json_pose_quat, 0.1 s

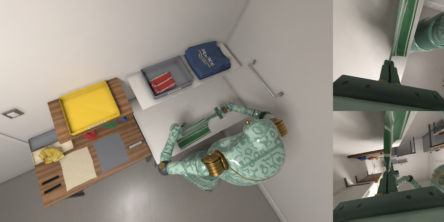R 359 -108 929, 1 97 -24, -100 0 -6, 2. L 355 235 926, 0 -19 -98, -100 0 0, 2. Base. Camera 95 591 2344, 32 -24 -92, -46 -88 7
{"right": {"position": [0.359, -0.108, 0.929], "rotation": [0.449, -0.571, 0.544, 0.420], "gripper": 0.002}, "left": {"position": [0.355, 0.235, 0.926], "rotation": [0.069, 0.704, -0.704, 0.067], "gripper": 0.002}, "base": [0.000, 0.000, 0.000]}

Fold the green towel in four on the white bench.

{"right": {"position": [0.374, -0.108, 0.918], "rotation": [0.453, -0.580, 0.541, 0.408], "gripper": 0.003}, "left": {"position": [0.370, 0.235, 0.915], "rotation": [0.047, 0.702, -0.706, 0.086]}}
